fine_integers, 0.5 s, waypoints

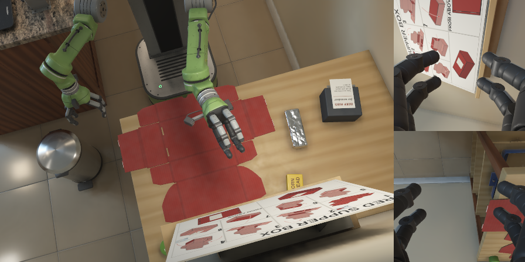R 516 -363 82, 30 0 -96, 0 100 0, 90, tips 18 -53 147, 18 53 147, -18 53 147, -18 -53 147. L 851 88 381, 96 16 21, 21 3 -98, 50, tips 18 34 146, 18 -32 147, -18 -32 147, -18 32 147. Base. Camera 1058 0 1253, -30 0 -95, 26 96 -8
51642,-36332,8184,37,28420,40,9018,1842,-5298,14655,1842,5319,14654,-1842,5319,14654,-1842,-5320,14655,85054,8775,38150,-11210,9410,-11752,4988,1843,3421,14642,1842,-3166,14655,-1842,-3166,14655,-1842,3161,14677,0,0,0

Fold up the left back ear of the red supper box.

59441,-33320,8640,-87,27326,-15,9007,1842,-5325,14620,1842,5289,14619,-1842,5289,14619,-1842,-5290,14619,87676,4762,30370,-4676,16225,-9003,5045,1843,3363,14633,1842,-3331,14689,-1842,-3331,14689,-1842,3332,14688,-7,-9,-1
